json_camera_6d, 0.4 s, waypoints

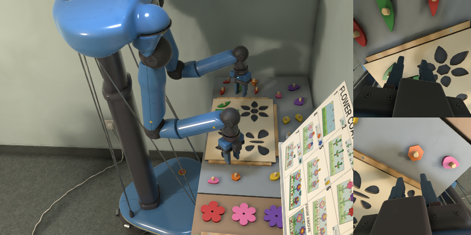R 226 167 1468, 13 75 65, -84 44 -33, 35. L 321 -126 1792, 12 75 65, 75 35 -55, 34. Base. Camera 1185, -13 -75 -65
{"right": {"position": [0.226, 0.167, 1.468], "rotation": [0.534, 0.503, -0.680, -0.835, 0.438, -0.333], "gripper": 0.035}, "left": {"position": [0.321, -0.126, 1.792], "rotation": [0.645, -0.559, 0.521, 0.754, 0.355, -0.553], "gripper": 0.034}, "base": [0.000, 0.000, 0.000]}

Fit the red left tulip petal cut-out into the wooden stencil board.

{"right": {"position": [0.227, 0.167, 1.468], "rotation": [0.541, 0.499, -0.677, -0.831, 0.441, -0.340], "gripper": 0.035}, "left": {"position": [0.366, -0.156, 1.817], "rotation": [0.928, -0.321, 0.187, 0.350, 0.585, -0.732], "gripper": 0.034}, "base": [0.000, 0.000, 0.000]}
